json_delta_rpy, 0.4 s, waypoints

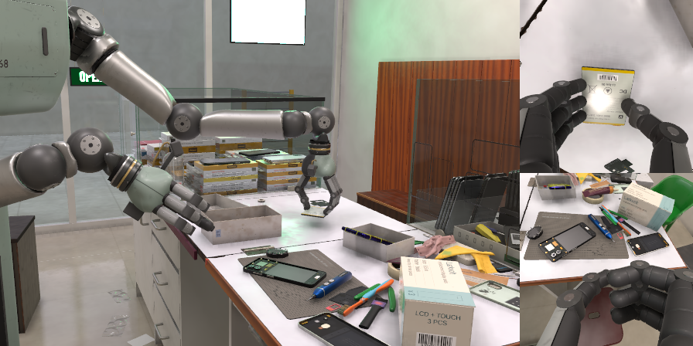R 598 -56 149, 72 40 -57, 60 -77 22, 0, tips 0 0 145, 23 11 108, 0 11 108, -23 11 108. L 649 489 54, -1 0 -100, -100 1 1, 43, tips 0 28 145, 23 -33 147, 0 -33 147, -23 -33 147. Camera 1013 -813 417, -37 91 -20, 92 38 1

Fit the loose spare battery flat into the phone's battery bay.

{"right": {"position": {"x": 0.4, "y": 0.1, "z": -0.3}, "rotation": {"roll": 0.1, "pitch": 0.0, "yaw": 0.0}, "thumb": {"thumb_x": 0.0, "thumb_y": 0.4, "thumb_z": -0.2}, "index": {"index_x": 0.0, "index_y": 0.1, "index_z": -0.1}, "middle": {"middle_x": 0.0, "middle_y": -0.1, "middle_z": -0.2}, "ring": {"ring_x": 0.0, "ring_y": 0.0, "ring_z": 0.4}}, "left": {"position": {"x": 10.5, "y": -79.8, "z": 28.8}, "rotation": {"roll": -0.1, "pitch": 0.0, "yaw": 17.7}, "grip": 0.22, "thumb": {"thumb_x": 0.0, "thumb_y": -25.0, "thumb_z": -9.0}, "index": {"index_x": 0.0, "index_y": 13.5, "index_z": -3.0}, "middle": {"middle_x": 0.0, "middle_y": 13.5, "middle_z": -3.0}, "ring": {"ring_x": 0.0, "ring_y": 13.5, "ring_z": -3.0}}}
